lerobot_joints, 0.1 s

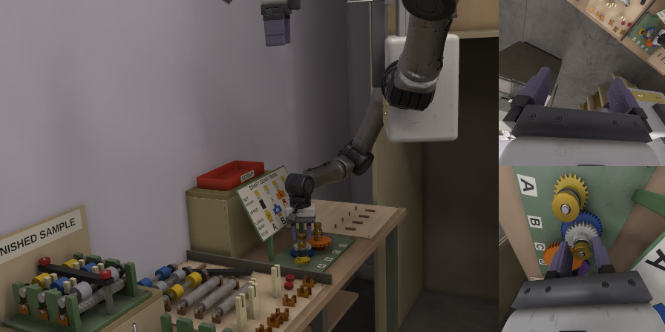R joints 20 27 -60 104 31 -91 -32, 358 -106 77, 1 0 -100, 100 2 1, 36. L joints 12 125 12 104 130 -103 19, 327 461 729, 0 0 -100, 0 -100 0, 94. Torso joints 498. Base. Camera 173 1678 756, 18 -95 -23, -98 -17 -7
{"right_j1.pos": 20.4, "right_j2.pos": 26.6, "right_j3.pos": -59.7, "right_j4.pos": 104.1, "right_j5.pos": 30.6, "right_j6.pos": -91.0, "right_j7.pos": -31.9, "right_grip.pos": 39, "left_j1.pos": 12.3, "left_j2.pos": 124.9, "left_j3.pos": 11.7, "left_j4.pos": 103.9, "left_j5.pos": 130.4, "left_j6.pos": -103.0, "left_j7.pos": 18.5, "left_grip.pos": 100, "t1.pos": 498.3, "forward.pos": 0.0, "left.pos": 0.0, "turn_left.pos": 0.0}

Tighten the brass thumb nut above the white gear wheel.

{"right_j1.pos": 26.1, "right_j2.pos": 29.2, "right_j3.pos": -67.4, "right_j4.pos": 104.3, "right_j5.pos": 34.9, "right_j6.pos": -87.6, "right_j7.pos": -54.6, "right_grip.pos": 39, "left_j1.pos": 12.3, "left_j2.pos": 124.9, "left_j3.pos": 11.7, "left_j4.pos": 103.9, "left_j5.pos": 130.4, "left_j6.pos": -103.0, "left_j7.pos": 18.5, "left_grip.pos": 100, "t1.pos": 498.3, "forward.pos": 0.0, "left.pos": 0.0, "turn_left.pos": 0.0}
